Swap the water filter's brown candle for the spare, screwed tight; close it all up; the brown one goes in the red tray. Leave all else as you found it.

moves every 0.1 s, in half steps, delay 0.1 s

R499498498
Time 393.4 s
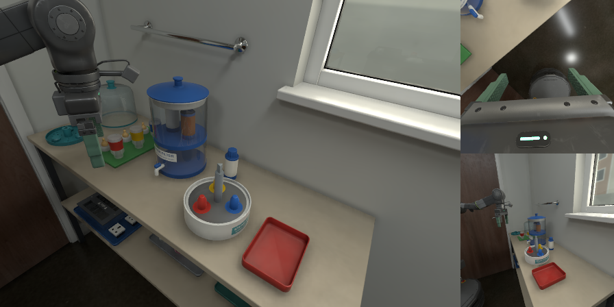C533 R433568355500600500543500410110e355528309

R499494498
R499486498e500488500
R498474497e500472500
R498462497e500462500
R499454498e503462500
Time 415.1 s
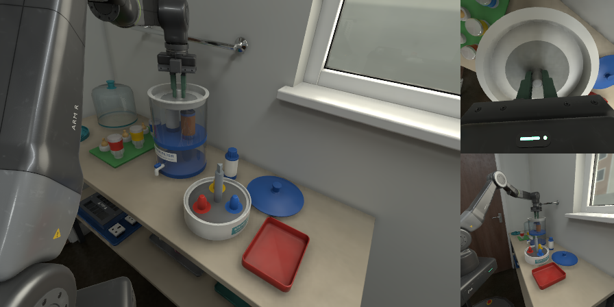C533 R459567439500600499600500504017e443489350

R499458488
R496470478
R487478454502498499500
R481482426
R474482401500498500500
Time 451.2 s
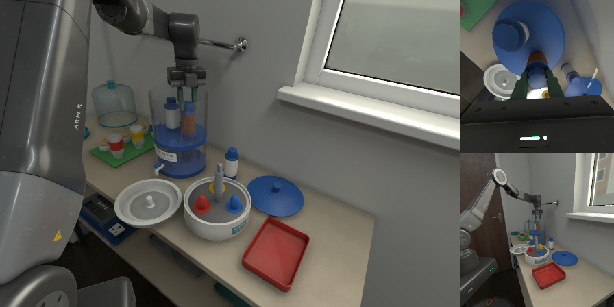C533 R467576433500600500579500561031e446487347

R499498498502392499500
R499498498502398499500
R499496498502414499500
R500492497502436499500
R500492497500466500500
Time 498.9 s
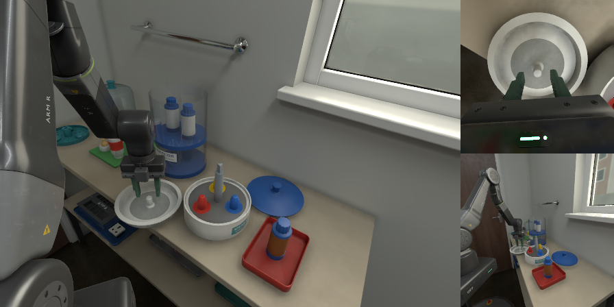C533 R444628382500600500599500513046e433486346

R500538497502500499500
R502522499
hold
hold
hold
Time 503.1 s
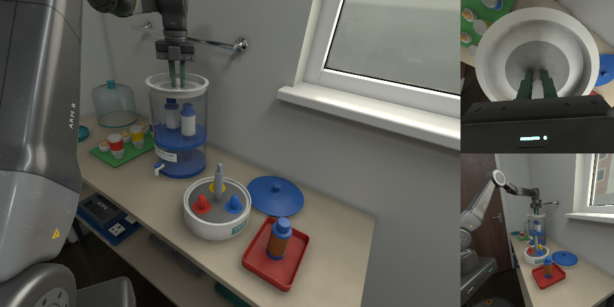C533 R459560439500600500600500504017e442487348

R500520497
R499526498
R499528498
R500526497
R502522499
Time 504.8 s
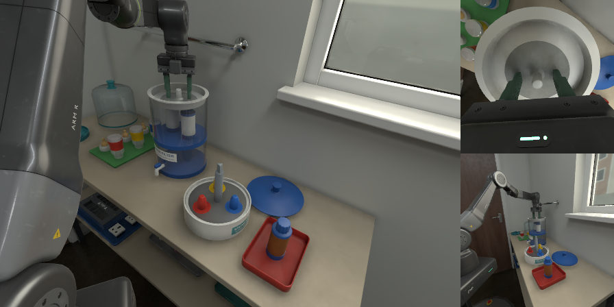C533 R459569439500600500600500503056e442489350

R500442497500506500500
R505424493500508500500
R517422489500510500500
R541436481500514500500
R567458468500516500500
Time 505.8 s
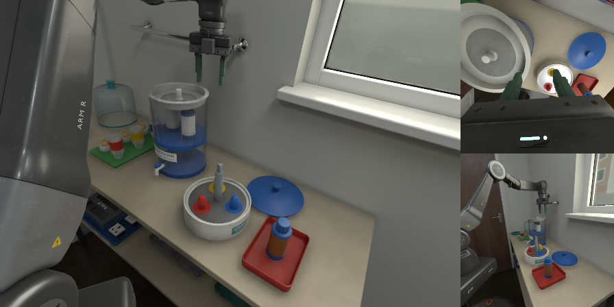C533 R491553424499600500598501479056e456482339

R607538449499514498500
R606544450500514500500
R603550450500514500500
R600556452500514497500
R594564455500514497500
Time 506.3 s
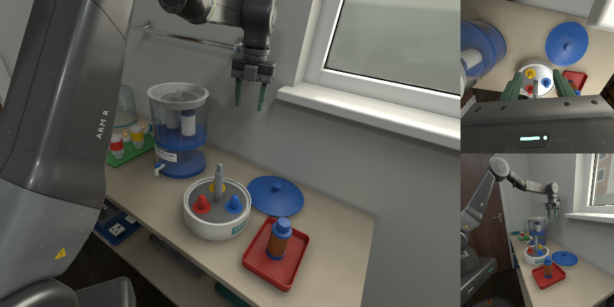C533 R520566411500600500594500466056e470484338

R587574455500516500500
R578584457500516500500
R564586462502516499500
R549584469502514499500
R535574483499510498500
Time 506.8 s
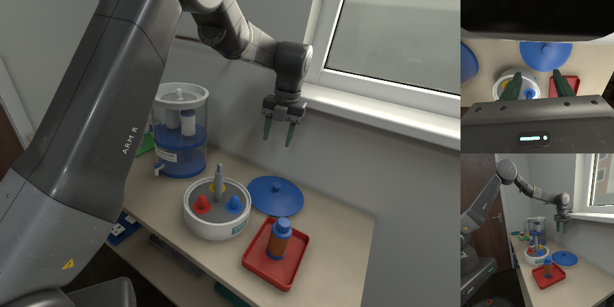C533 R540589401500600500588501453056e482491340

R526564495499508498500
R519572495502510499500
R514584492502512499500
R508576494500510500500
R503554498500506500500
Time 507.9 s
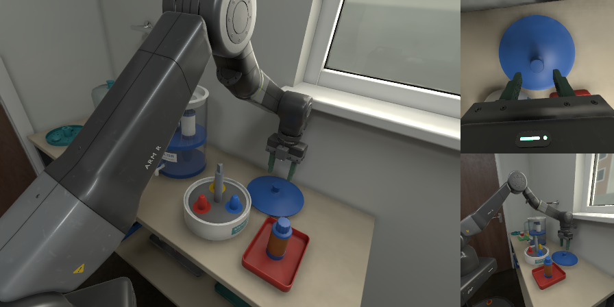C533 R545614400500600500583500444056e490502347

R499496498
R498496497
R498496497
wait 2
R499518498
R500538500
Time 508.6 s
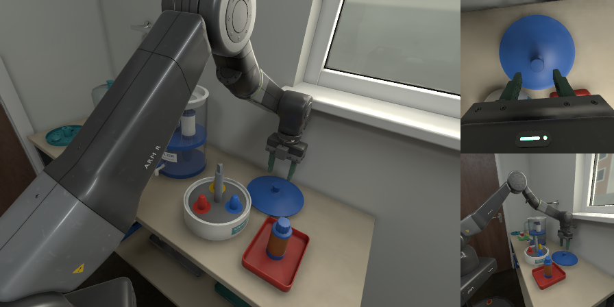C533 R545613400500600500583500444056e490502347

R500550500
R502548499
R500544497
R499538498
R499522498
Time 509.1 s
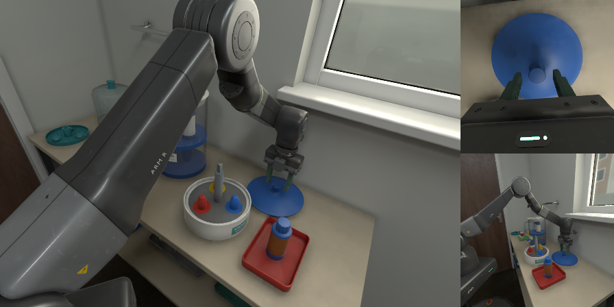C533 R545627400500600500583500444056e493510352

hold
hold
R499498498
R499498498500500500460
R499498498500500500460
R499498498502500499460
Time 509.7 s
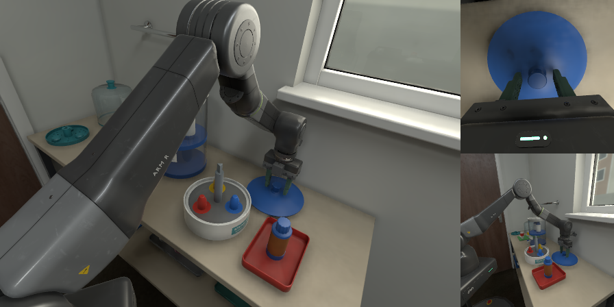C533 R545629400500600500583500444056e493510352

R499498498502500499460
R499498498500500500469
hold
R500494497
R499472496500498500500
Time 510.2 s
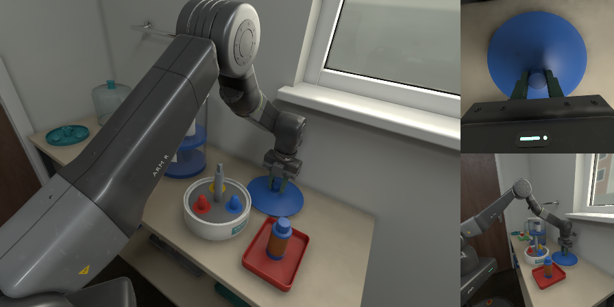C533 R545629400500600500583500444031e493510352

R498446494500494500500
R496420495500492500500
R498402497500490500500
R498390497500488500500
R496388495500488500500
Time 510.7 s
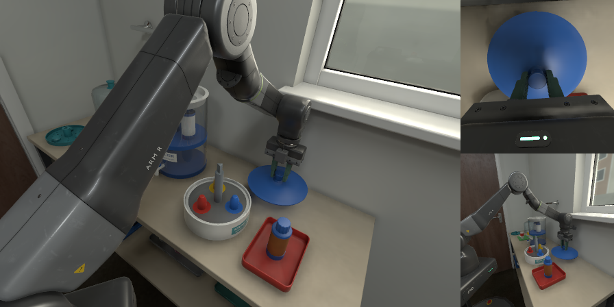C533 R545610400500600500587500450031e488499345

R494402492500490500500
R490416490500492500500
R483416491500490500500
R475410491500490500500
R463404488500488500500
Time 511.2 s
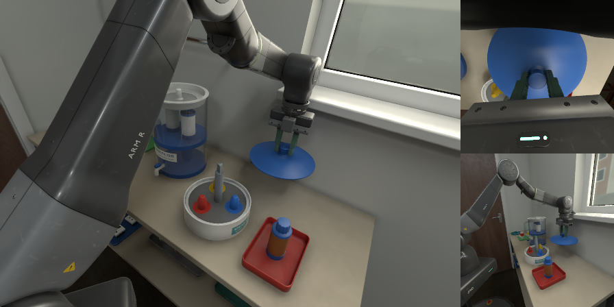C533 R542585398500600500591500459031e481487336

R455404484500488500500
R456420486500490500500
R466442489500492500500
R474460493
R475466494501496502500
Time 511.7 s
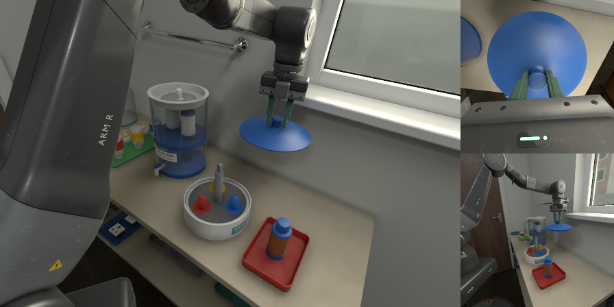C533 R532565395501600500595499467031e473478328

R462456497501494502500
R443444502500490500500
R423440515500488500500
R408444531500486500500
R399458546500484500500
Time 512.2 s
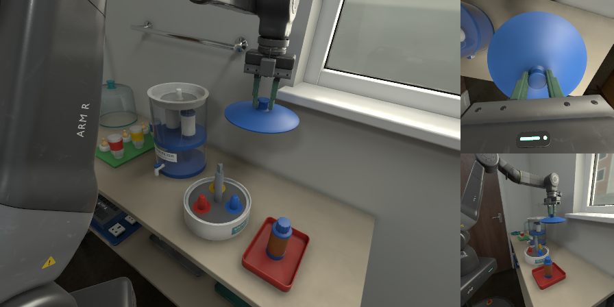C533 R520553397500600500597500474031e466474324

R396472556500484500500
R400486563500486500500
R403494568501488502500
R405498569501488502500
R403500571501486502500
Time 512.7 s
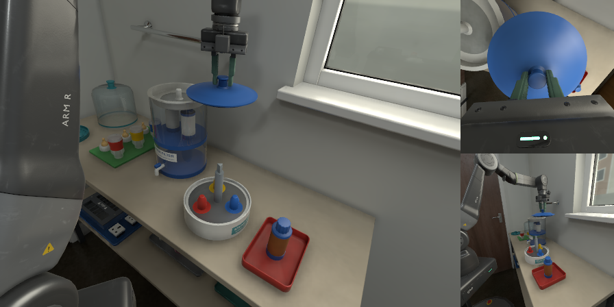C533 R490547415500600500599500489031e453476331

R404500572500486500500
R406500571500488500500
R411502565501488502500
R423506555501490502500
R448514538501492502500
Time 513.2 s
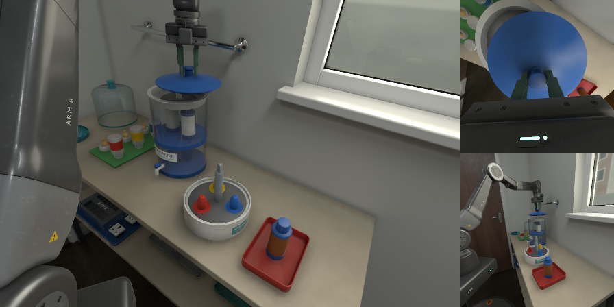C533 R465547434500600500600500501031e444485345

R472518519
R489512506
hold
hold
hold
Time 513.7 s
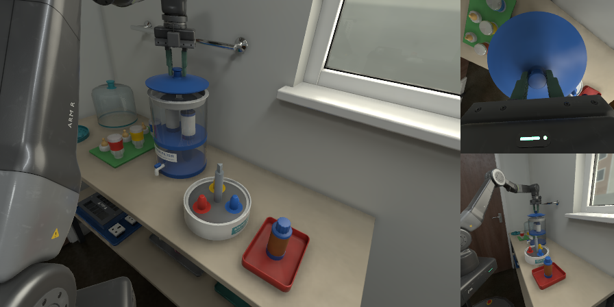C533 R459551439500600500600500503031e442487347

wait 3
R502498496
hold
R500498497
hold
R499500498
R500508497
R500516497
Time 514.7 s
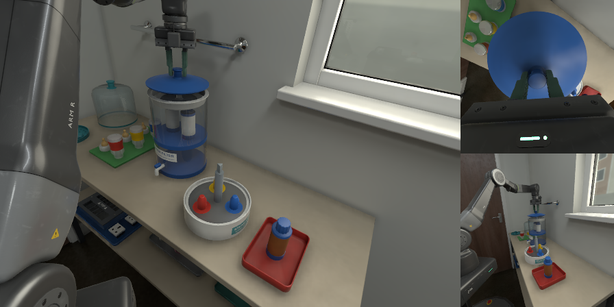C533 R459551439500600500600500503031e443487347

R502518499
R499520498
R499520498
R499516498
R500508497
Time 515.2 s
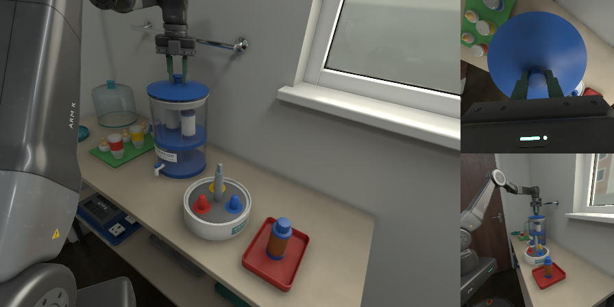C533 R459557439500600500600500503031e443487348

hold
hold
R500498497500500500540
R500498497500500500540
R500498497500500500540
R499498498500500500540
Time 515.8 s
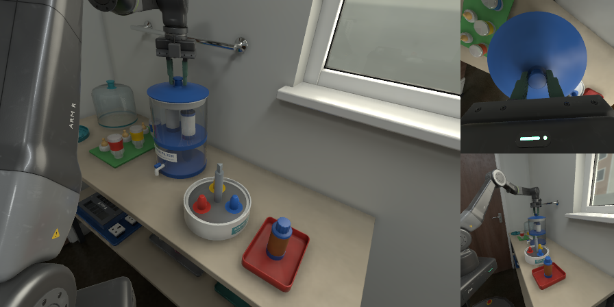C533 R459558439500600500600500503051e442487348

R499500498500500500540
R500500497500500500539
R500498497
hold
hold
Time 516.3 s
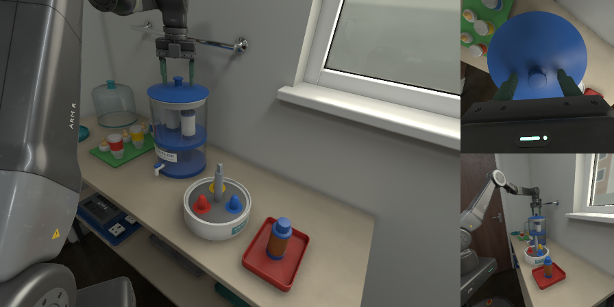C533 R459558439500600500600500503094e442487348

hold
R500486497
R500464497
R499444493
R498436484
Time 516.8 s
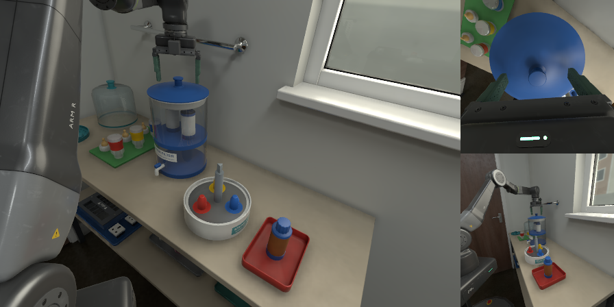C533 R459553439500600500600500503110e442487347

R495442468
R495456448
R493468432
R492478425
R491486431
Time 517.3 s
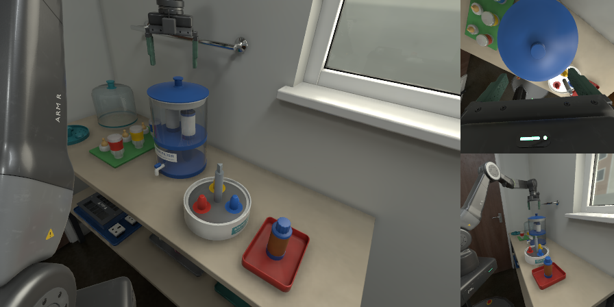C533 R458541429500600500600500503110e442479337

R494490444
R496494462
hold
hold
hold
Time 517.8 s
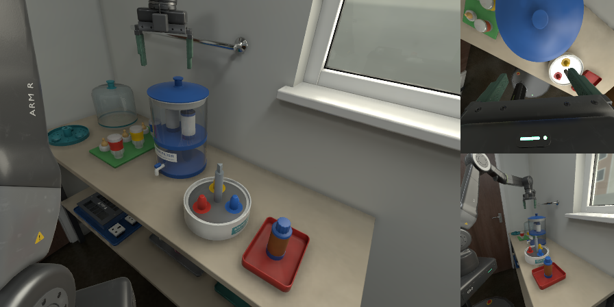C533 R457539416500600500600500503110e441472325

R500498497
hold
hold
hold
hold
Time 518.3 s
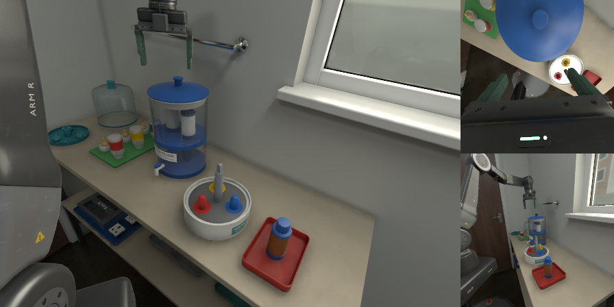C533 R457539416500600500600500503110e441472325

hold
hold
hold
hold
hold
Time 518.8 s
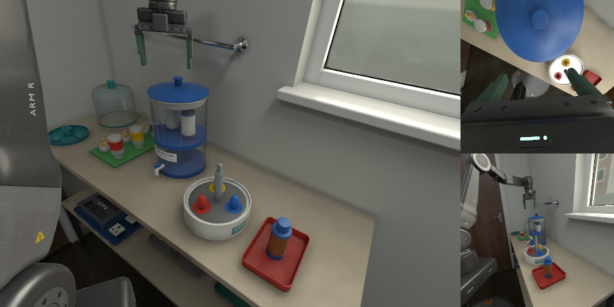C533 R457539416500600500600500503110e441472325

done
